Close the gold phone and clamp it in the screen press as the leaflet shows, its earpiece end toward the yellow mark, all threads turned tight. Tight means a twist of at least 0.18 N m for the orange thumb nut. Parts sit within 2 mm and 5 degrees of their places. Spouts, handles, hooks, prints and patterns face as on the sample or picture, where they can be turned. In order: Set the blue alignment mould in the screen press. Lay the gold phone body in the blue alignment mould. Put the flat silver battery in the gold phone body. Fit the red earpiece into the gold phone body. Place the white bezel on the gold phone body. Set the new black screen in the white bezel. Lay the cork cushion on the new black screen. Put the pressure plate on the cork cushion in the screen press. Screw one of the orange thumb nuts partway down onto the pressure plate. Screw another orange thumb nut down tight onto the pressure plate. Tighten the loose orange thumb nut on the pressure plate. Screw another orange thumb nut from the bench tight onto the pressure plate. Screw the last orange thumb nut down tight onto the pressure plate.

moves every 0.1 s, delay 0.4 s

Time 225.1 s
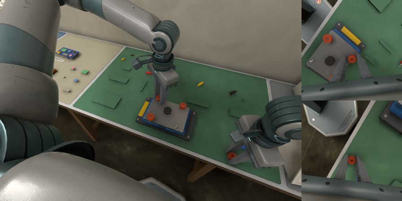C552 R571629286500600500498500600024e649540259 L510618341500600500436500577033e433523364

L500499499500425499500
L500499499500425500500e502495499
L500499499500425500500
L500499499500438500500
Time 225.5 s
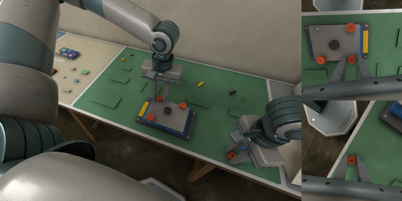C552 R571629286500600500498500600024e649540259 L510618341500600500400500494033e434521363

L500500499500460500500
hold
hold
L499499499500498500485
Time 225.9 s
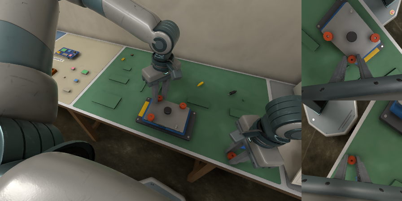C552 R571629286500600500498500600024e649540259 L510618341500600500432500427033e434519363

hold
hold
hold
L500499499500513500500e502498500
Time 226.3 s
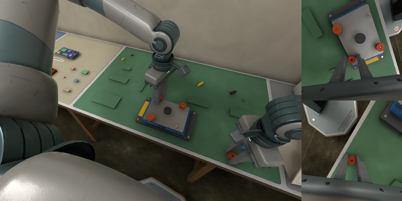C552 R571628286500600500498500600024e649540259 L510618341500600500440500420033e434519363

L500499499500535500500
L500499499500555500504
L500499499500567500500
L500499499500572500500e499506502
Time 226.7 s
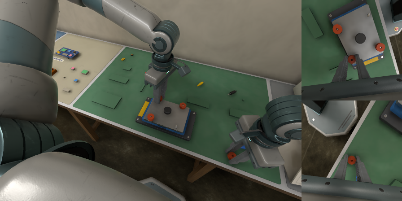C552 R571628286500600500498500600024e648540259 L510618341500600500438500421025e434519363

L500499499500574500500
L500499499500575500500
L500499499500575500500e499506502
L500499499500575500500
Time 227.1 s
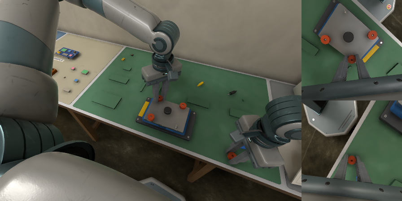C552 R571629286500600500498500600024e649540259 L510618341500600500403500475025e434521363

L500499499500574500500
L501499499500574500500e500504501
L501499499500575500500
L501499499500575500500
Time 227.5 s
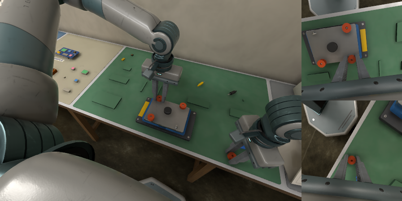C552 R571629286500600500498500600024e649540259 L510618341500600500423500563025e433523363

L501499499500575500500e499507502
L501499499500575500500
L501499499500575500500e501504501
L501499498500575500500
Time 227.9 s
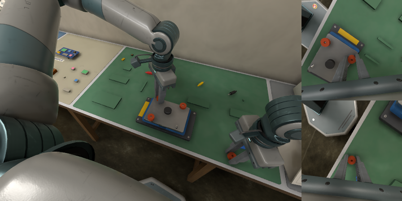C552 R571628286500600500498500600024e649540259 L510618341500600500494500600025e433524364

L501499498500574500500
L501499498500574500500e502504501
L501499498500575500500
L501499498500575500500
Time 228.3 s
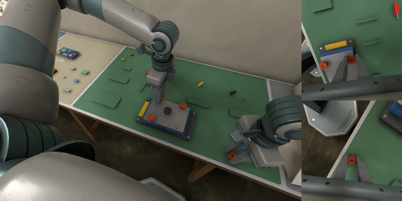C552 R571629286500600500498500600024e649540259 L510618341500600500562500579025e432526364

L500499498500575500500e501505501
L500499498500575500500
L500499498501575501500
L500499498501575501500e501504502
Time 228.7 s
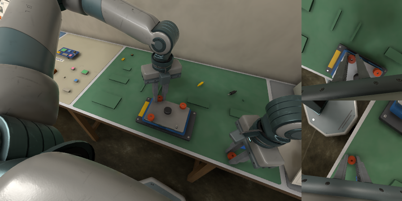C552 R571629286500600500498500600024e649540259 L510618341500600500600500508025e432527364

L500499498501575500500
L500499498501574500500e503502500
L500499498501574501500
L500499498501562500500
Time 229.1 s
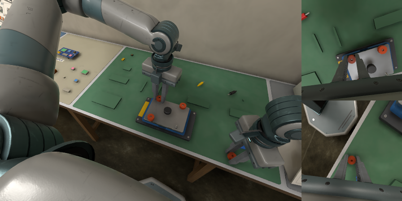C552 R571629285500600500498500600024e649540259 L510618341500600500573500432025e431529365

L499499498501541500500
hold
hold
hold
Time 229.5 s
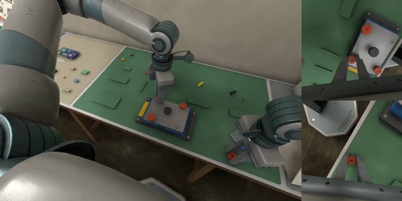C552 R571629285500600500498500600024e649540259 L510618341500600500502500400025e431530365

hold
L500499499501500500510
L500499499501499500508
hold
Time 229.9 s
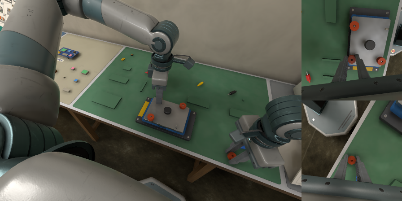C552 R571629285500600500498500600024e648540259 L510618341500600499485500401025e431530365

hold
L499499499500496500500
L499499499500477500500
L499499499500455500500e501498500
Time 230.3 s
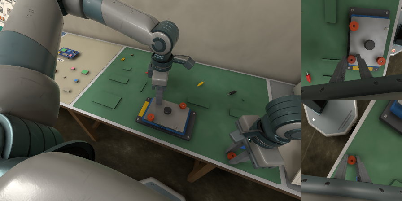C552 R571629286500600500498500600024e649540259 L510618341500600500485500401033e431530365

L500499499500438500500
L500499499500430500500e504493499
L500499499500427500500
L500499499500425500500
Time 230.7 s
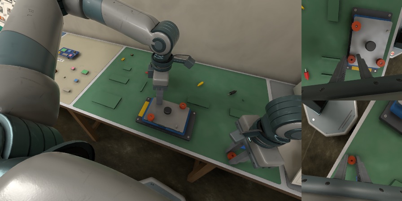C552 R571629286500600500498500600024e649540259 L510618341500600500513500401033e431530365

L500499499500425500500e501497500
L500499499500425500500
L499499500500425500500e502495499
L499499499500426500500
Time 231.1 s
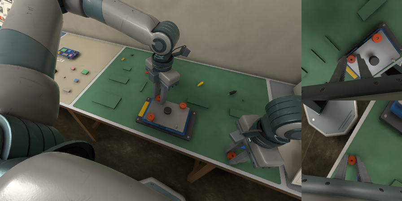C552 R571629286500600500498500600024e649540259 L510618341500600500581500441033e432528365

L500499499500426500500
L500499499500426500500e503495499
L500499499500425500500
L500499499500425500500
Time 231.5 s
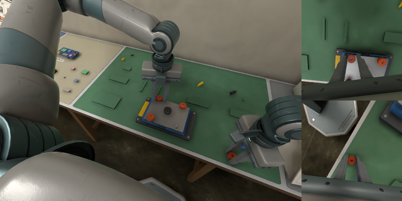C552 R571629286500600500498500600024e649540259 L510618341500600500600500510033e432527364

L499499499500425500500
L499499499500425500500e503496499
L500499499500425500500
L500499499500426500500
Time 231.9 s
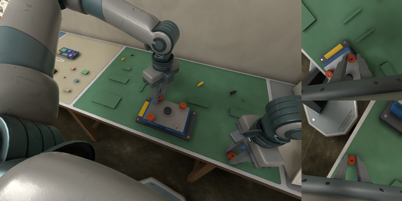C552 R571629286500600500498500600024e649540259 L510618341500600500560500580033e432526364

L500499499500426500500e503495499
L500499499500426500500
L500499499500425500500
L499500499500425500500e503494499
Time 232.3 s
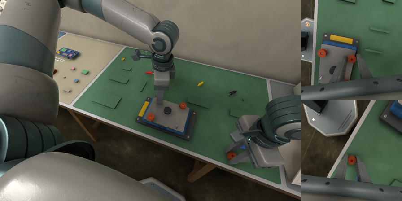C552 R571629286500600500498500600024e649540259 L510618341500600500472500596033e433525364

L499500499500425500500
L500499499500425500500
L500499499500425500500e502495499
L500499499500426499500
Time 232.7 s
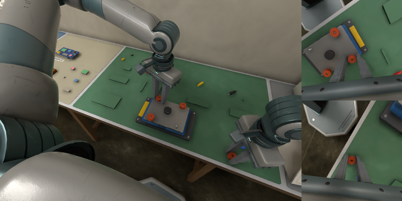C552 R571629286500600500498500600024e649540259 L510618341500600500416500554033e433523364

L500499499500426499500
L499499499500429500500e502494499
L499499499500448500500
hold
